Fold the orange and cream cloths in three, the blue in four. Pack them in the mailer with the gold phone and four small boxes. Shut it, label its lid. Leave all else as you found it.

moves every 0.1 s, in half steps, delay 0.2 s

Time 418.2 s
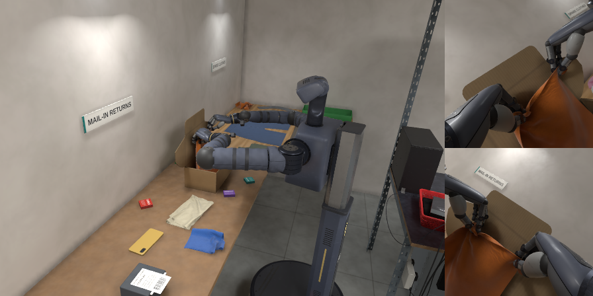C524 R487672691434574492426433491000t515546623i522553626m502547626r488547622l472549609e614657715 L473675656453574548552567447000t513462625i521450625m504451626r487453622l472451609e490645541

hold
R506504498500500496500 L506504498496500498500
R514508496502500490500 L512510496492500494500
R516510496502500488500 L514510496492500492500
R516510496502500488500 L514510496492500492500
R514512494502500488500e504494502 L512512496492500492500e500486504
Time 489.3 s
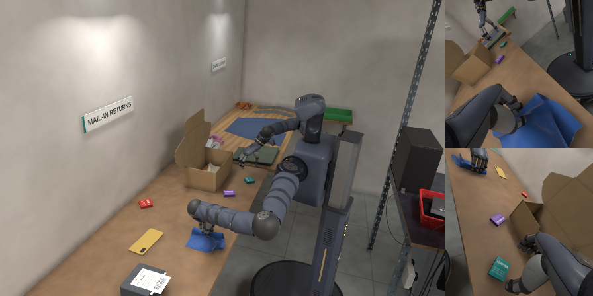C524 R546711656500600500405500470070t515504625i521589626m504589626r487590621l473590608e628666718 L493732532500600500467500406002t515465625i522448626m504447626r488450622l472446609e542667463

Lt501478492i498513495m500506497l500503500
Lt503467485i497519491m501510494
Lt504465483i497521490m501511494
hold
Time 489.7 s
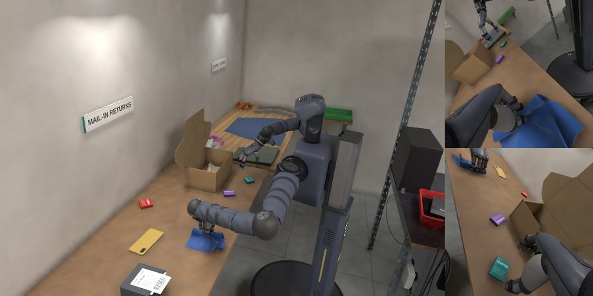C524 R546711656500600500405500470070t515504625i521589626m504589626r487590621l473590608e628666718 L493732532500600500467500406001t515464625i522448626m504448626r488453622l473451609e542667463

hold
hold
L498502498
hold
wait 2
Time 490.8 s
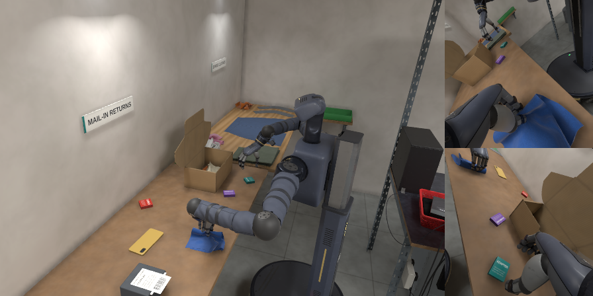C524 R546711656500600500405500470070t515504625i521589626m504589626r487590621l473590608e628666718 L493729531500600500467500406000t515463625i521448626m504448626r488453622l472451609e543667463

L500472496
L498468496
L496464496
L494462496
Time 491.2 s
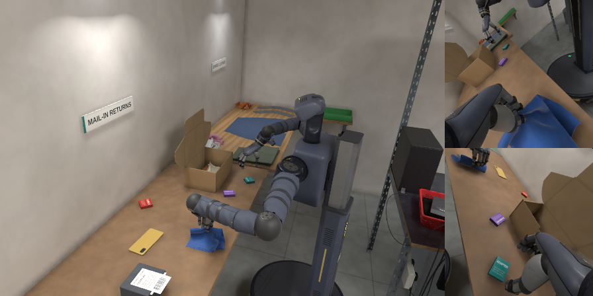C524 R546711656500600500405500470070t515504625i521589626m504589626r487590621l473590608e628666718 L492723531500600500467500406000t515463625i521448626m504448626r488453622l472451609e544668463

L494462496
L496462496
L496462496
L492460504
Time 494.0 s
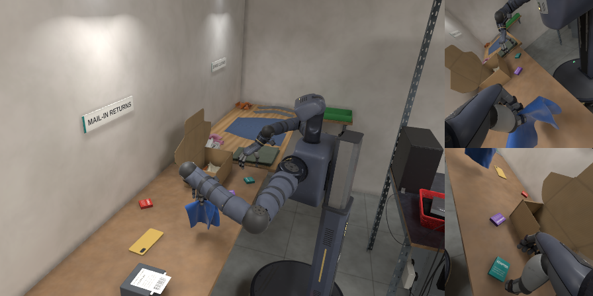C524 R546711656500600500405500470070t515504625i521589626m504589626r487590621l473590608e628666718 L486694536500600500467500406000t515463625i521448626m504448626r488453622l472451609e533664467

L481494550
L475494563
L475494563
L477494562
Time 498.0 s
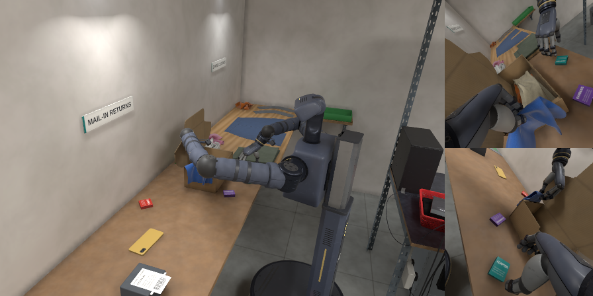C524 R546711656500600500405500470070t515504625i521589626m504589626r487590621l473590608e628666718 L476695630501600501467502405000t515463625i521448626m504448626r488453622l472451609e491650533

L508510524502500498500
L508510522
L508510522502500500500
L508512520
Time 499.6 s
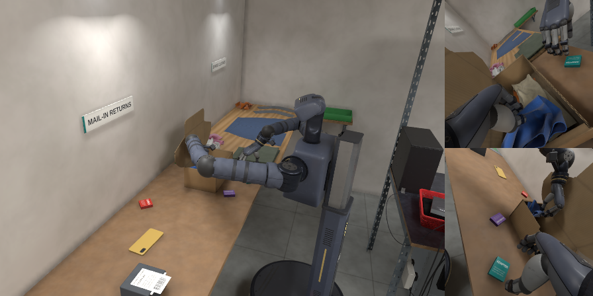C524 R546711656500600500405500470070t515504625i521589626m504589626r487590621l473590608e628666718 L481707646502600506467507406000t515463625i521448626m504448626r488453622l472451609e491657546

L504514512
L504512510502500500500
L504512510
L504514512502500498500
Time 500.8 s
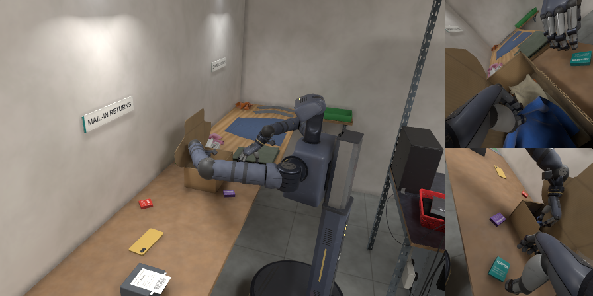C524 R546711656500600500405500470070t515504625i521589626m504589626r487590621l473590608e628666718 L484717654503599510467510406000t515463625i521447626m504448626r488453622l472451609e491663552

L504510510502500498500
L504508512e502500508
L504510512502500500500
L504508512
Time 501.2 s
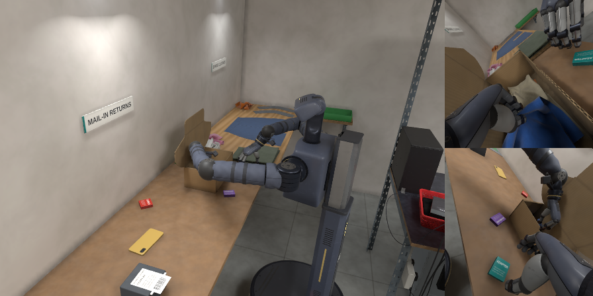C524 R546711656500600500405500470070t515504625i521589626m504589626r487590621l473590608e628666718 L485719657504599511468512406000t515463625i521447626m504448626r488453622l472451609e491664554

L504508510502500500500
L502508512
L504510512502500498500
L506510512
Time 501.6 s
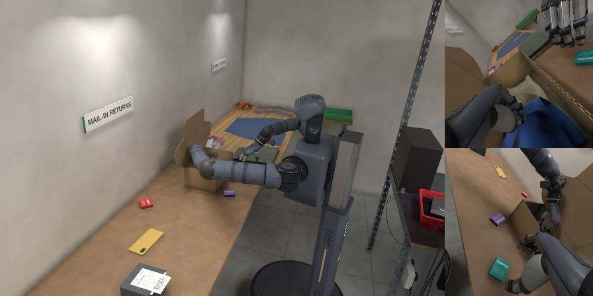C524 R546711656500600500405500470070t515504625i521589626m504589626r487590621l473590608e628666718 L486721659504599512467513406000t515463625i521447626m504448626r488453622l472451609e492665556

L504508510502500500500
L502504506
hold
hold
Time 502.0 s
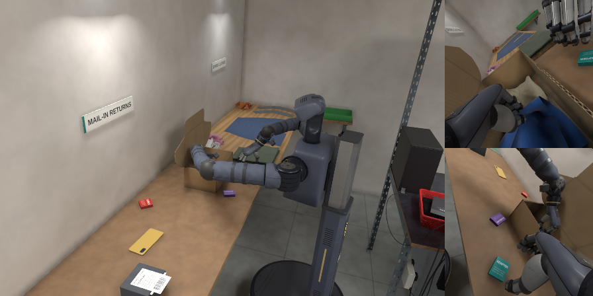C524 R546711656500600500405500470070t515504625i521589626m504589626r487590621l473590608e628666718 L487723662505599513467514406000t515463625i521447626m504448626r488453622l472451609e492667558

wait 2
L500506502
L500510504t504466484
L502508506t503474489i498516494m501507496r500498500l500498500
L502502506502500500500t501488496i499505498m500501498r500494500l500495500
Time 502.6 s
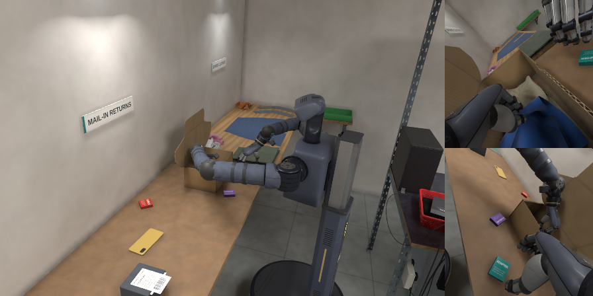C524 R546711656500600500405500470070t515504625i521589626m504589626r487590621l473590608e628666718 L487724662505599513467514406000t515463625i521447626m504448626r488453622l472451609e492668558

L502498504t500502499i501492500m500493499r500489500l500489500
L502498504t501499499i503496499m500496499r500493500l499494500
L502498504t501506499i502487499m500489500r500489500l500491500
L502498506t500503500i501495499m500496501r500496500l500496500
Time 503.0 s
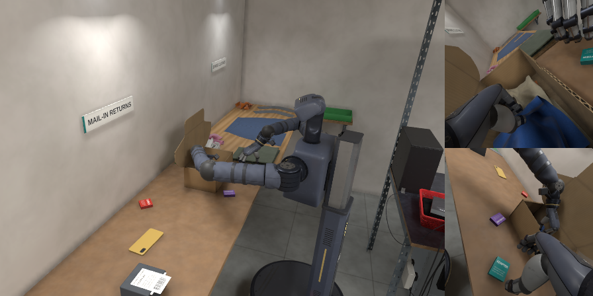C524 R546711656500600500405500470070t515504625i521589626m504589626r487590621l473590608e628666718 L487724663505599514468515407003t515463624i520445627m504445625r488445622l472444609e493668559

L502498506502500500500t500508500i500492500m500492500r500492500l500491500
L502498504t500505500i500498500m500497500l500494500
L502498502502500498500t500508500i500494500m500494500r500492500l500491500
L502498504t500504500i500497500m500497500r500496500l501496500
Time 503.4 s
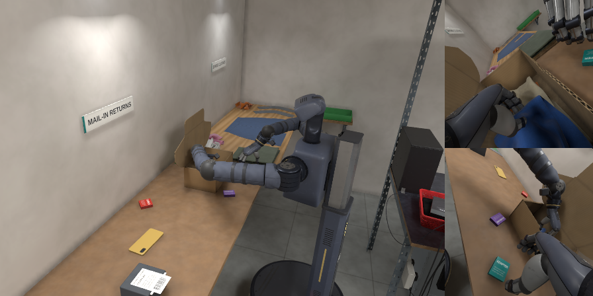C524 R546711656500600500405500470070t515504625i521589626m504589626r487590621l473590608e628666718 L488724664505599515467515407015t515467624i521438625m504438625r488439622l472438609e493668560

L502500504t500506500i500494500m500494500r500494500l500493500
L500498504t500503500i500497500m500497500r500497500l500497500
L500498504502500500500t500506500i500494500m500494500r500494500l500494500
L502498506t500504500i500496500r500497500l500497500
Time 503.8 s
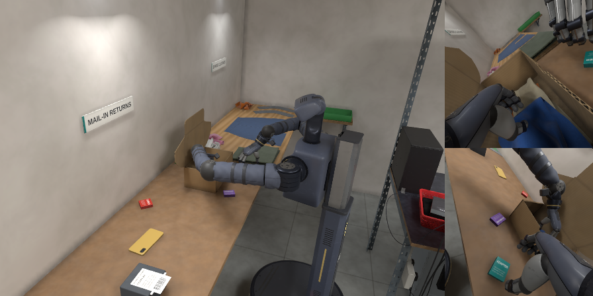C524 R546711656500600500405500470070t515504625i521589626m504589626r487590621l473590608e628666718 L488724665506599515468516407027t515474624i521432625m504432625r488431622l473430609e493669560

Lt500507500i500494500m500494500r500494500l500494500
L502498506
L502494508m500497500
L504490510
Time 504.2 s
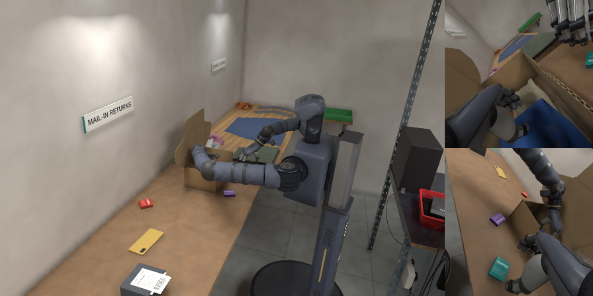C524 R546711656500600500405500470070t515504625i521589626m504589626r487590621l473590608e628666718 L488723666506598516468517407041t515481624i521425625m504425625r488425622l472423609e493669561

L504490512
L504490512
L504490512
L504490512
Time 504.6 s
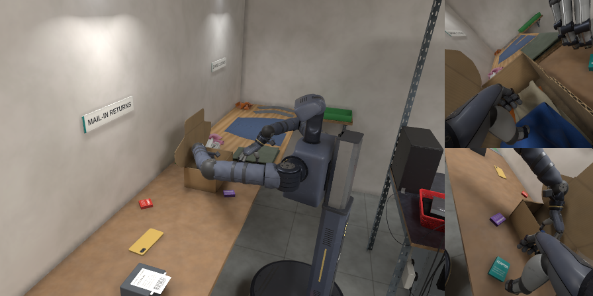C524 R546711656500600500405500470070t515504625i521589626m504589626r487590621l473590608e628666718 L489722669506599516467517407045t515483624i521424625m504423625r488423622l472421609e494668563

L506492514
L506496514
L506498516e506494512
L506498516e506494514
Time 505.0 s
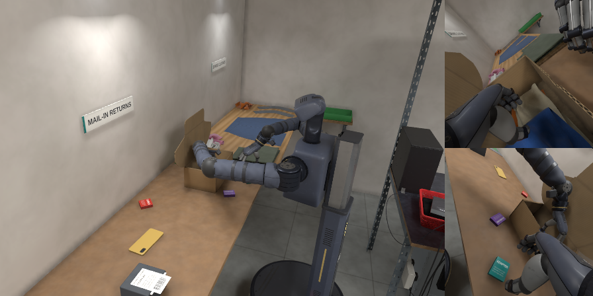C524 R546711656500600500405500470070t515504625i521589626m504589626r487590621l473590608e628666718 L490720671506599516468517407045t515483624i521424625m504423625r488423622l472421609e494668565

L506498516e506496514
L504500516e506500514
L504498518
L506496516t500501500i500499500m500499500r500499500l500499500
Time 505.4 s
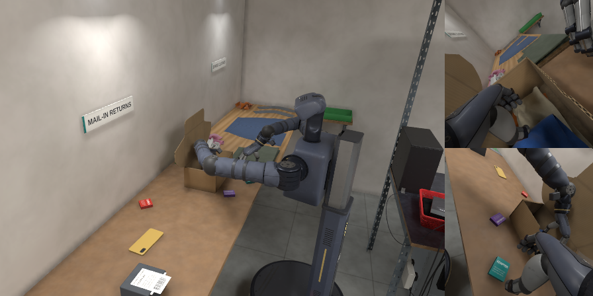C524 R546711656500600500405500470070t515504625i521589626m504589626r487590621l473590608e628666718 L492719675506598516468517407045t515483624i521424625m504423625r488423622l472421609e496667570

L504484508
L500472502t500502500i500498500m500498500r500498500l500498500
L498466498498500502500t500501500
L500468498496500502500t500502500i499498500r500498500l500498500
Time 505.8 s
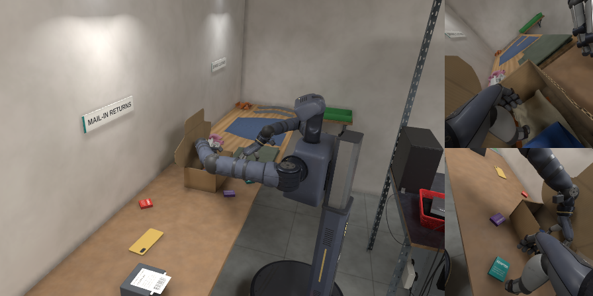C524 R546711656500600500405500470070t515504625i521589626m504589626r487590621l473590608e628666718 L492717678506599516467517407047t515484624i522423625m504422625r488422622l472420609e497666572

L502468498496500500500
L500466496496498500500t500502500i500498500m500498500r500498500l500498500
L496462482496492500500e494464482
L493456468498486500500t500502500i500497500m500497500r500498500l500498500e489450460
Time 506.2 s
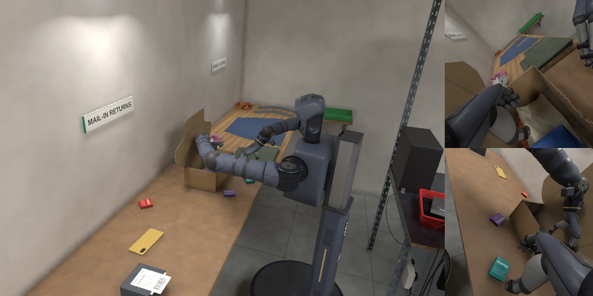C524 R546711656500600500405500470070t515504625i521589626m504589626r487590621l473590608e628666718 L492710677505599514468515407050t515486624i521421625m504421625r487420622l472418609e497661572

L493454460498484502500i500498500e489448450
L493454458496482502500t500503500i500497500m500498500r500497500l500497500
L493452460496482500500r500498500
L495454460496482500500t500503500i500498500m500498500r500497500l501498500
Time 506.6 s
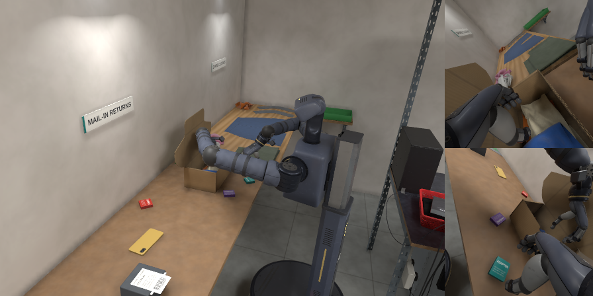C524 R546711656500600500405500470070t515504625i521589626m504589626r487590621l473590608e628666718 L491702671503599512476513404054t515487624i521419625m504418625r487418622l472416609e495653565

L493454460496484500500
L493456464496484500500i500499500
L496474476
hold
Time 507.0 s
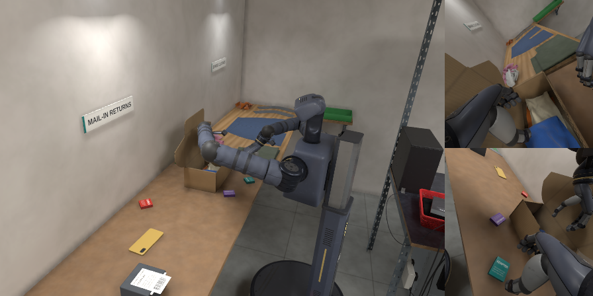C524 R546711656500600500405500470070t515504625i521589626m504589626r487590621l473590608e628666718 L489691662501600510490510401059t514490624i521416625m504416625r487415622l473414609e494641554

L500500500
hold
L498500494500498500500t501503500i500497500m500496500r500497500l500497500
R502506498 L485498458500488500500e499484460
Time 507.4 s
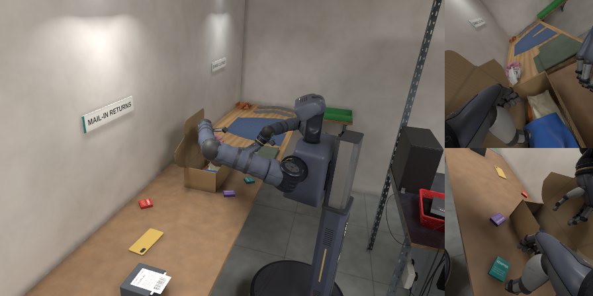C524 R546711656500600500405500470070t515504625i521589626m504589626r487590621l473590608e628666718 L489689660501600509493509401060t514491624i521416625m504416625r487415622l473414609e494640553

R502512498t500499500i500502500l500501500 L472496423498478500500t500503500i500497500r500497500l500497500e502470424
R502514496t500503500i500499500m500499500 L466494403498474500500t500505500i500496500m500496500r500496500l500497499
R502514496t500501500i500499500m500500499 L464494401498474498500t500503500
R502516498t500504500m500499500 L464496403496474498500t500506500i500494500m500494500r500494500l499494498
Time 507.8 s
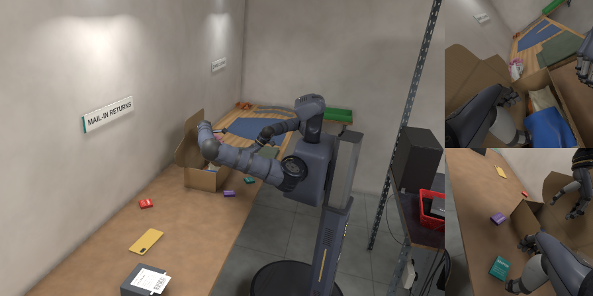C524 R546713656500600500405500470070t515504625i521590626m504589626r487590621l472591608e628667718 L485688649500600508504508400066t515493624i521413625m504413625r487412622l473410609e495636539

R502516500500498502500t500499500m500501500r500499500 L464498405496472500500t500503500i500497500m501497500r500497500l500497499e516486418
R502516498t500502500m500499500 L466496405496472500500t500507500i500494500m501494500r500494500l500495498e520488420
R502516498t500499500m500501500 L466494405496474498500t500503500i500497500m500497500r500497500l500498499e522498422
R502516496m501500500 L464496403496474498500t500507500i500493500m500493500r500493500l500495497e524504423
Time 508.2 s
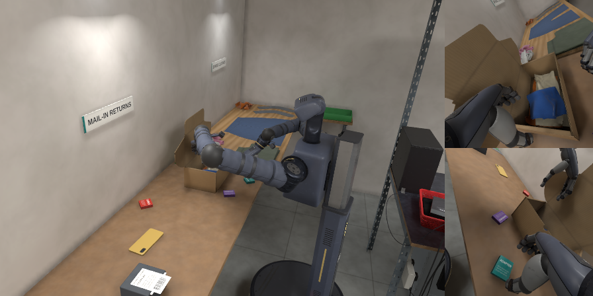C524 R546716655500600500405500469068t515506625i521589626m504589625r487590621l472591608e628668718 L477687627499600506524507403077t515499624i521408625m504407625r487407622l472406607e498634520

R502514498m501500500l500499500 L464496403496474500500t500503500i500497500m500497500r500497500l500497499e526510425
R502514498t500503500m500498500 L464496405498474500500t500507500i500496501m500493500r500493500l500494497e529514427
R502514498t500499500m499500500 L464498407498474500500i500497500
R500514498t500502500m499499500 L464504411496476500500i500496500
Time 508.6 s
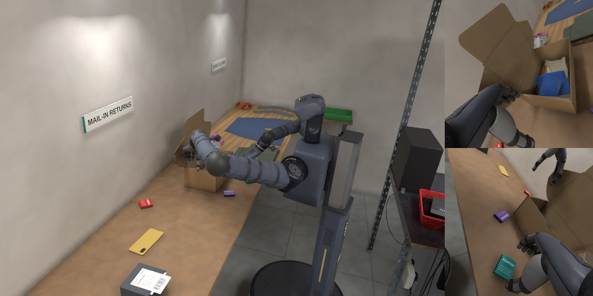C524 R546719655499600500405500469068t515506625i521589626m505589625r487589621l472591608e628670718 L470687609498600504541505409089t515505624i521401625m504401625r487401622l472402605e502635507

R500512500t500498500m500501500 L460514417496480498500
R500512500 L460520421498480498500
R500512500 L460522423498480500500
R502512498 L460520421498480500500
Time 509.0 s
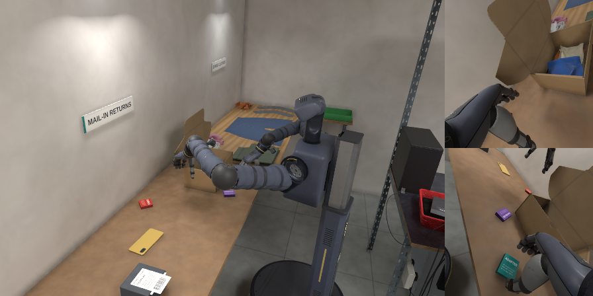C524 R547722654499600500405500469066t515507625i521589626m504588625r487589621l472590608e628671718 L462688589498600503556503417096t515510624i521398625m504397625r487396622l472398603e508641494

R502510500 L460518421498480498500
R500510500 L460518421498480498500
R500512500 L460520421498482500500
R500512498 L458520421498482500500
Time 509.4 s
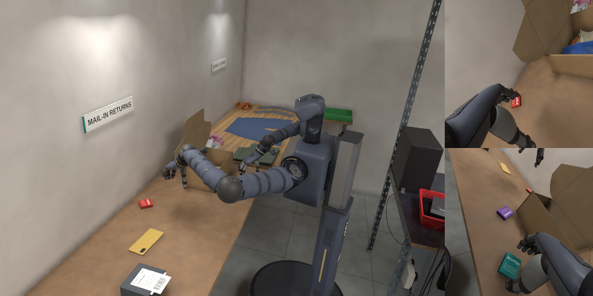C524 R547725654499600500405499469068t515505625i521589626m504589625r487589621l472590608e628673718 L452693570499600502570502428096t515510624i521399626m504397625r487396622l472398603e514650484

R500512500 L460520421500480500500
R500510500 L460518421500480500500
R502510500 L460518421498480500500
R502512498498500502500 L460520421498480498500
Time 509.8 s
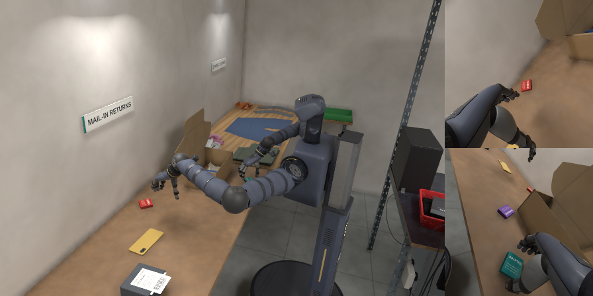C524 R547728654500600500405500469068t515505625i521589626m504589625r487589621l472590608e628674718 L444697552499600501579501439096t515510624i521399626m504397625r487396622l472398603e518656478

R500512500e502496500 L462522423498480498500
R500510500e500498500 L469528441498486500500
R500506500 L477538458498492502500
R500506500 L483544468500494500500
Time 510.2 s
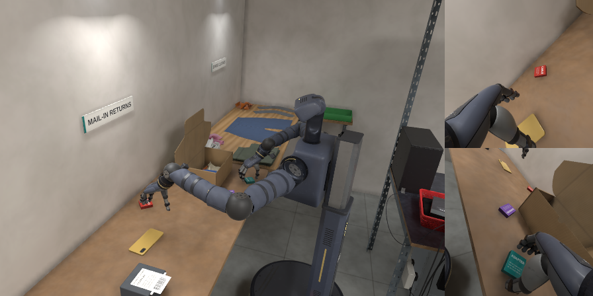C524 R547730654499600499405499469068t515505625i521589626m504589625r487589621l472590608e629674718 L435701536500600500587500451096t515510624i521399626m504397625r487396622l472398603e520658476

R500506500 L483542470500494500500
R502508500 L483542468500494500500
R502508500 L483542466500494502500
R500506500 L483542468500494502500
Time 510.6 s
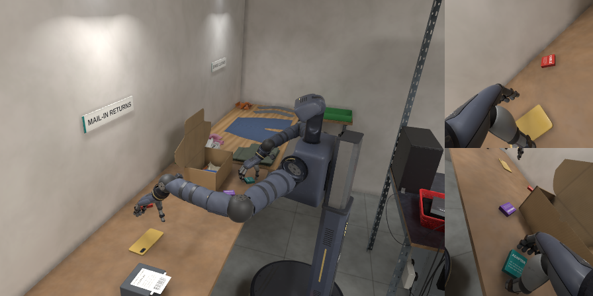C524 R547731654499600499405498469068t515505625i521589626m504589625r487589621l472590608e629675718 L432710529500600500589500455096t515510624i521399626m504397625r487396622l472398603e521660476

R500506500500500502500 L485540470500494500500
L490524482
L496508494
hold
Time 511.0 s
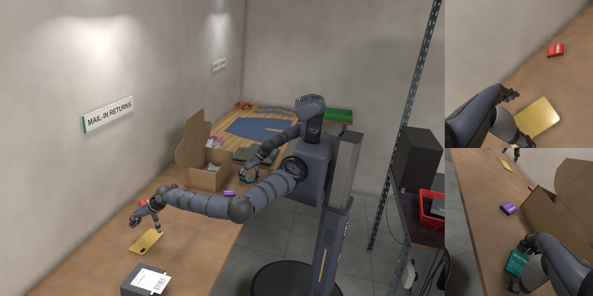C524 R547733654498600499405498469068t515505625i521589626m504589625r487589621l472590608e629676717 L428720522500600500591500459096t515510624i521399626m504397625r487396622l472398603e520661476

hold
hold
hold
L500498502
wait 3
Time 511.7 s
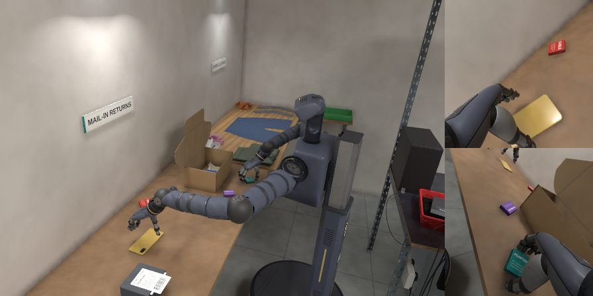C524 R547733654498600499405498469068t515505625i521589626m504589625r487589621l472590608e629676717 L428720522500600500591500459096t515510624i521399626m504397625r487396622l472398603e520661476

Rt500503500i500497500m500495500r500494500l500492501
hold
Rm500495500r500494500
Rt500503500i500497500m500495500r500495500l500495500
Rt500503500i500497500m500495500r500495500l500495500
Rt500503500i500497500m500495500r500495500
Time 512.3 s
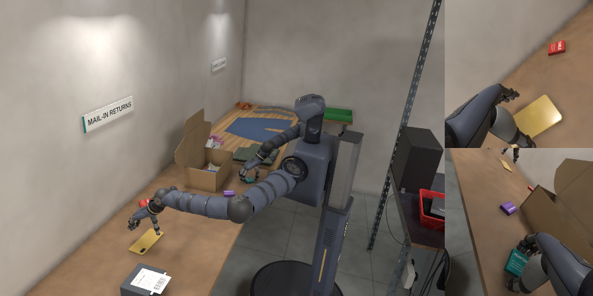C524 R547733654498600499405498469062t515508625i521586626m504584625r487583621l472583609e629676717 L428720522500600500591500459096t515510624i521399626m504397625r487396622l472398603e520661476

Rt500503500i500496500m500495500r500495500l500495500
Rt500504500m500495500r500495500l500495500
Ri500496500m500495500r500495500l500495500
Rt500504500i500495500m500495500r500496500l500495500
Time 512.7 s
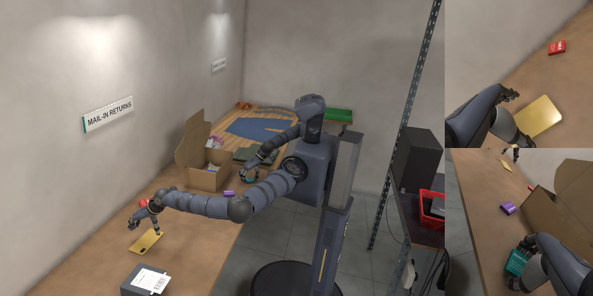C524 R547733654498600499405498469055t515510625i521583626m504578625r487578621l472578609e629676717 L428720522500600500591500459096t515510624i521399626m504397625r487396622l472398603e520661476

Rt500500499i500494500m500495500r500496500l500495500
Ri500494500m500501500r500499500l500495500
Ri500493500m500501500r500501500l500495500
Rt500501500i500493499l500495500
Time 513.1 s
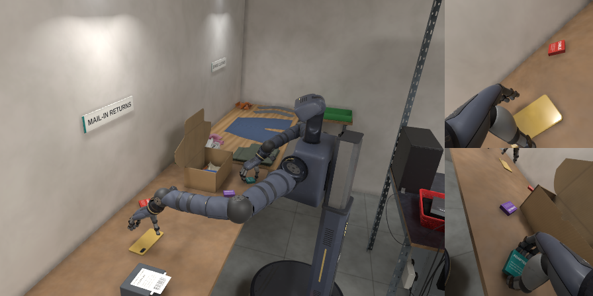C524 R547733654498600499405498469049t515512625i521577626m504574626r487573621l472571609e629676717 L428720522500600500591500459096t515510624i521399626m504397625r487396622l472398603e520661476

Rt500504500i500498499m500498499r501500500l500501500
Rt501510500i500497499m500497499
Rt501515499i500496499m500496499r500499500
Rt501515499i500493499
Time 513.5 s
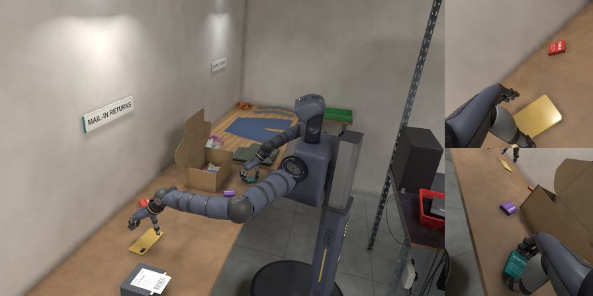C524 R547733654498600499405498469048t515510624i521572626m504574626r487574621l472566609e629676717 L428720522500600500591500459096t515510624i521399626m504397625r487396622l472398603e520661476

Ri500492499m500496499
Rm500495499r500499500
hold
hold
L500516500t500499501i500499500m500501500r500501500l500501501
